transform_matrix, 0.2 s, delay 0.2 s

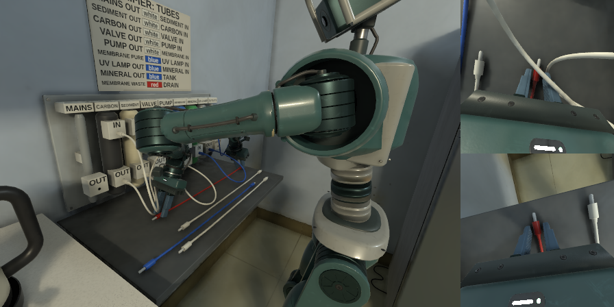R 490 -318 16, 0 -42 -91, -100 1 0, 24. L 496 213 17, 1 42 -91, 100 -2 0, 24. Base. Camera -10 631 427, 49 -82 -30, -85 -52 4
right matrix: -0.013 -1.000 -0.003 0.490 -0.906 0.013 -0.423 -0.318 0.423 -0.003 -0.906 0.016; gripper: 0.024
left matrix: 0.014 1.000 0.011 0.496 0.906 -0.017 0.423 0.213 0.424 0.004 -0.906 0.017; gripper: 0.024
base: 0.000 0.000 0.000

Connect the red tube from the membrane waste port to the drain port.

right matrix: -0.012 -1.000 -0.004 0.490 -0.906 0.013 -0.424 -0.318 0.424 -0.001 -0.906 0.014
left matrix: 0.017 1.000 0.002 0.496 0.907 -0.016 0.422 0.213 0.422 -0.005 -0.907 0.013
